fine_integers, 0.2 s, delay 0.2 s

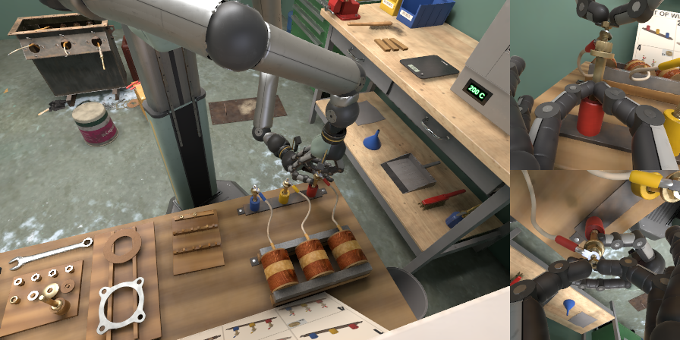R 480 138 130, -4 1 -100, -88 -47 3, 4, tips 0 -12 129, 23 78 145, 0 9 131, -23 86 142. L 462 145 64, 94 -28 19, -30 -95 10, 0, tips 0 7 144, 23 -77 145, 0 -5 148, -23 -77 145. Base. Camera 728 -372 762, -46 44 -77, 67 74 3
48016,13762,12967,26773,-16151,-600,386,0,-1237,12904,2303,7782,14477,0,918,13060,-2303,8614,14188,46203,14516,6359,18272,-1689,21738,0,0,656,14368,2303,-7713,14473,0,-538,14762,-2303,-7745,14493,0,0,0

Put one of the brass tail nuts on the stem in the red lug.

48128,13790,12387,26779,-16151,-607,0,0,-351,12377,2303,7755,14488,0,-484,12160,-2303,8873,14005,46786,14144,6464,18248,-1697,21718,27,0,-594,13781,2303,-7723,14464,0,2011,13338,-2303,-7747,14459,-3,-6,3
